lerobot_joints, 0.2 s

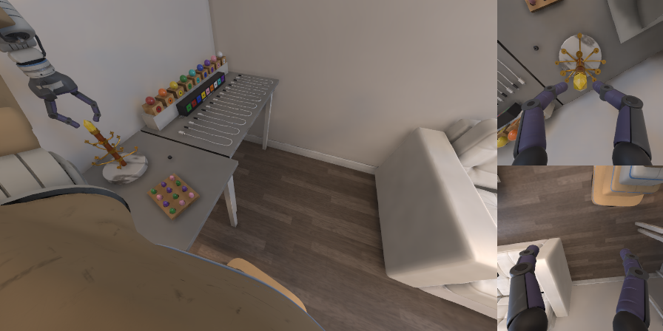R joints -22 139 31 113 -68 39 55, 340 -375 302, 0 0 -100, 0 100 0, 126, tips 0 -74 146, 0 74 147. L joints 162 50 129 63 -25 62 70, 194 752 258, 0 0 -100, -93 38 0, 39, tips 0 28 146, 0 -27 146. Torso joints 481. Base. Head 32 50. Camera 87 43 586, 54 34 -77, 53 -85 0
{"right_j1.pos": -22.0, "right_j2.pos": 138.8, "right_j3.pos": 31.4, "right_j4.pos": 113.2, "right_j5.pos": -67.7, "right_j6.pos": 38.6, "right_j7.pos": 54.9, "right_grip.pos": 100, "right_thumb_x.pos": 0.0, "right_thumb_y.pos": -74.4, "right_thumb_z.pos": 146.1, "right_index_x.pos": 0.0, "right_index_y.pos": 73.6, "right_index_z.pos": 146.7, "left_j1.pos": 162.1, "left_j2.pos": 50.5, "left_j3.pos": 129.4, "left_j4.pos": 63.5, "left_j5.pos": -25.2, "left_j6.pos": 61.7, "left_j7.pos": 69.8, "left_grip.pos": 31, "left_thumb_x.pos": 0.0, "left_thumb_y.pos": 27.8, "left_thumb_z.pos": 145.7, "left_index_x.pos": 0.0, "left_index_y.pos": -27.5, "left_index_z.pos": 146.3, "t1.pos": 481.0, "forward.pos": 0.0, "left.pos": 0.0, "turn_left.pos": 0.0, "pan.pos": 32.0, "tilt.pos": 50.0}

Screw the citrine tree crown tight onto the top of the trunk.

{"right_j1.pos": -22.1, "right_j2.pos": 138.8, "right_j3.pos": 31.4, "right_j4.pos": 113.2, "right_j5.pos": -67.7, "right_j6.pos": 38.6, "right_j7.pos": 54.9, "right_grip.pos": 100, "right_thumb_x.pos": 0.0, "right_thumb_y.pos": -74.4, "right_thumb_z.pos": 146.1, "right_index_x.pos": 0.0, "right_index_y.pos": 73.6, "right_index_z.pos": 146.8, "left_j1.pos": 162.0, "left_j2.pos": 48.9, "left_j3.pos": 128.7, "left_j4.pos": 62.0, "left_j5.pos": -25.2, "left_j6.pos": 64.7, "left_j7.pos": 69.6, "left_grip.pos": 31, "left_thumb_x.pos": 0.0, "left_thumb_y.pos": 27.6, "left_thumb_z.pos": 145.7, "left_index_x.pos": 0.0, "left_index_y.pos": -27.9, "left_index_z.pos": 146.3, "t1.pos": 481.0, "forward.pos": 0.0, "left.pos": 0.0, "turn_left.pos": 0.0, "pan.pos": 31.9, "tilt.pos": 50.0}
